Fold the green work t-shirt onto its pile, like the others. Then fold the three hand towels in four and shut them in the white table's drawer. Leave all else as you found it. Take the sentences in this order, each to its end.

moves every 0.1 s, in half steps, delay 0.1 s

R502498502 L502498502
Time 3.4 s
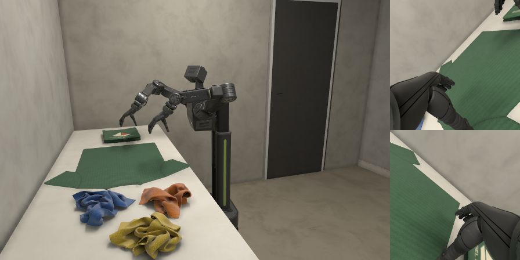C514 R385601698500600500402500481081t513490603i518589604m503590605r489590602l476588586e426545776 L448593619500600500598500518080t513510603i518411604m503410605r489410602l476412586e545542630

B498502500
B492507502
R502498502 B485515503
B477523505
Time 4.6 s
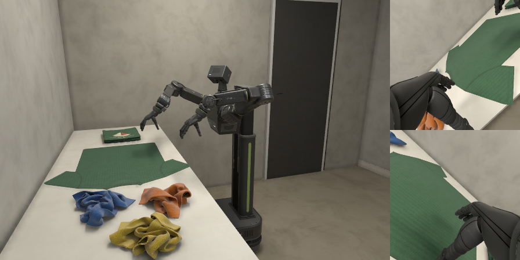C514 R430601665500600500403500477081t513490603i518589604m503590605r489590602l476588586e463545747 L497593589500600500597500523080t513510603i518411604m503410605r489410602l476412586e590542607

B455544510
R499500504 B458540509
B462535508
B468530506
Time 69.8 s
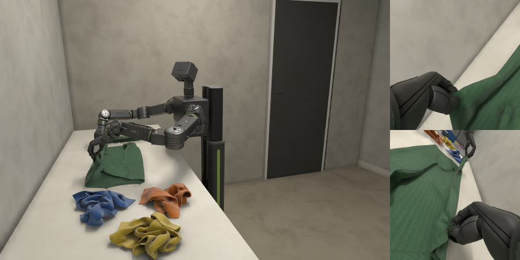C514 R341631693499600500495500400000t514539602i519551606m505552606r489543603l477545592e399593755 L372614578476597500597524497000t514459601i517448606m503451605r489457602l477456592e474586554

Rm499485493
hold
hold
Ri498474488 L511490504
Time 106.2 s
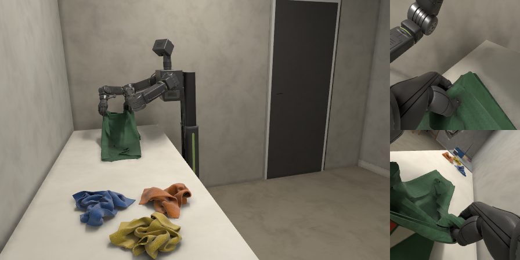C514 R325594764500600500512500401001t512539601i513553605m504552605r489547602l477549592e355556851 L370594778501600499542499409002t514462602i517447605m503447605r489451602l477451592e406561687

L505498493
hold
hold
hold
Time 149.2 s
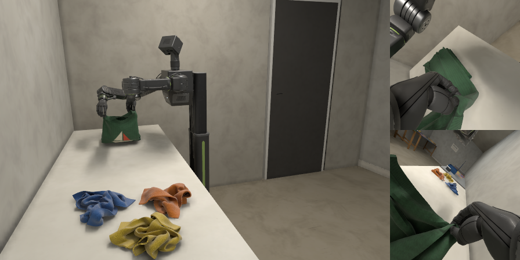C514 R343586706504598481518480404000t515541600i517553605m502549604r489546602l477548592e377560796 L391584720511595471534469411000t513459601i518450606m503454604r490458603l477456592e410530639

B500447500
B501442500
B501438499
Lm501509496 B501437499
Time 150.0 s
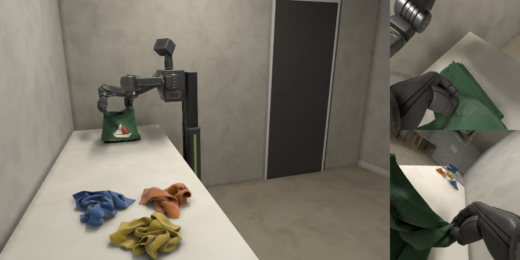C514 R328586755504598480517479404000t515541600i517553605m502549604r489546602l477548592e362561843 L375584769511595471534469411000t513459601i518450606m503454604r490458603l477456592e395530685

B500455500
Ll500501500 B500463500
B501473500
Lm501509496r500501500 B501483500
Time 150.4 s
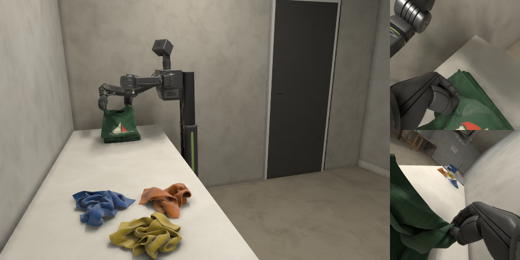C514 R323586771504598480517479404000t515542600i517553605m502549604r489546602l477548592e357561861 L370584785511595471534469411000t513459601i518450606m503454604r490458603l477456592e389530704

hold
hold
hold
hold
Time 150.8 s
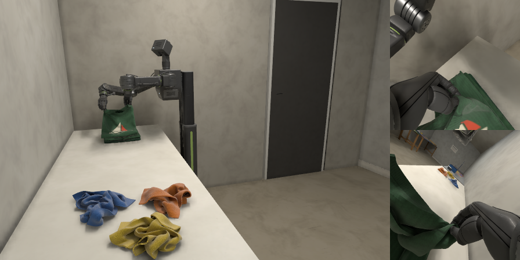C514 R322586775504598480517480404000t515542600i517553605m502549604r489546602l477548592e355561865 L369584789511595471534469411000t513459601i518450606m502455604r489458603l477457592e388530708

Lm502509495
hold
hold
hold
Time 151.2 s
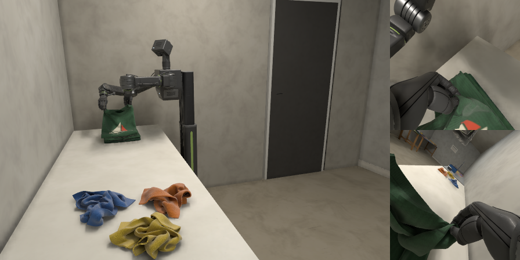C514 R322586775504598480517480404000t515542600i517553605m502549604r489546602l477548592e355561865 L369584789511595471534469411000t513459601i518450606m504455604r490458603l477457592e388530708

hold
hold
hold
hold
hold
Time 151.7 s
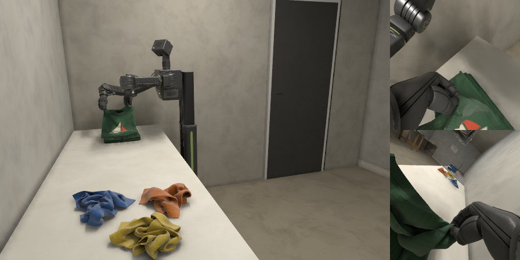C514 R322586775504598480517480404000t515542600i517553605m502549604r489546602l477548592e355561866 L369584789511595471534469411000t514459601i518450606m504454604r490458603l477457592e388530708

hold
R502500502 L502500502
R501504506498500500500 L500506508498500498500
R497512515496500499500 L498514519493500497500e483488530
R492522524494500499500 L492526532489500496500e475482548
R488532535491500498500 L486536543485500495500e467486570
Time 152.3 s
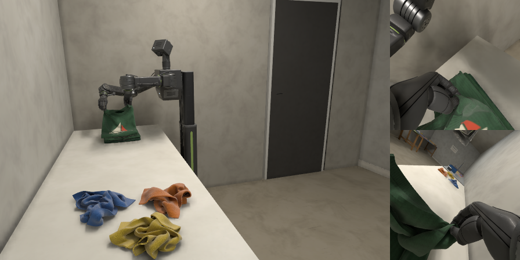C514 R322586775504598479517479404000t515542600i517553605m502549604r489546602l477548592e356561866 L369584789511595470534468411000t514459601i518450606m504454604r490458603l477457592e387530710

R484546544487500498500 L482550554480500494500e462506589
R481556550485498499500 L479560561478502492500e462520601
R480562555485498499500e515524515 L478570565476502492500e466538610
R480568555485500497500e526534517 L478576565476500492500e477560612
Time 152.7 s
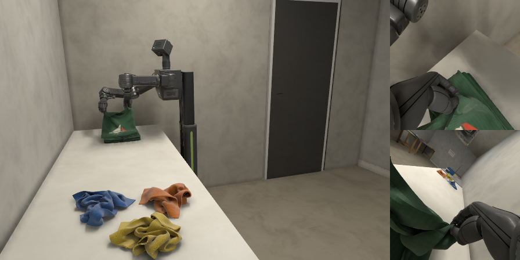C514 R319592781505596474517473405000t515542600i517553605m502549604r489546602l477548592e359565870 L366591796515591462532459415000t514459601i518450606m504454604r490459603l477457592e381529724

R481570550487500498500 L479582559476500492500e485568611
R482576546487502498500 L482584552476500492500e496576605
R486572535487500498500 L485580540480500494500e505572587
R490568524489500498500 L491572526483500495500e509562569
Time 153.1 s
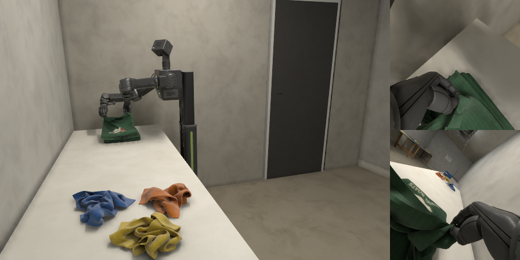C514 R315605791506593465517464408000t515542600i517553605m502549604r489546602l477548592e363571873 L362605808520583448529444423000t514459601i518450606m504454604r490459603l477457592e378539742

R496556513491500498500 L494558513487500498500
R499544506494500499500 L497544507492500500500
R501526504 L500526502
L502512502498502500500
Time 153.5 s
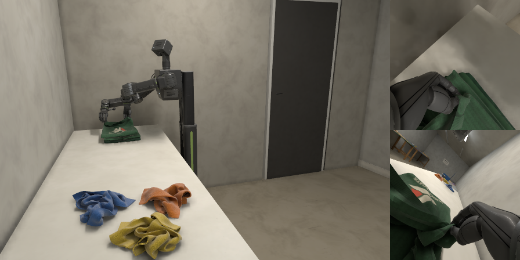C514 R314616794508591459517459411000t515542600i517553605m502549604r489546602l477548592e365575871 L360615811523577441527437428000t514459601i518450606m504454604r490459603l477457592e379548752

hold
hold
L502500498500500500500
hold
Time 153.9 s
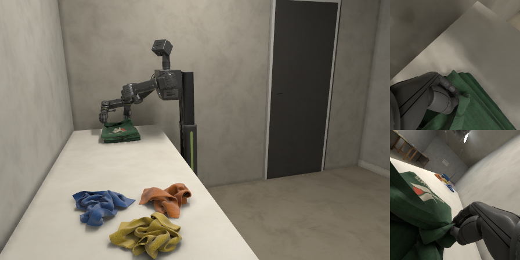C514 R314617794508591459517458411000t515542600i517553605m502549604r489546602l477548592e366576870 L360617812522577440527436428000t514459601i518450606m504454604r490459603l477457592e379549753

hold
hold
L504498499
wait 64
R502500502 L502500500
R501500504 L502504502502500500500e504514501
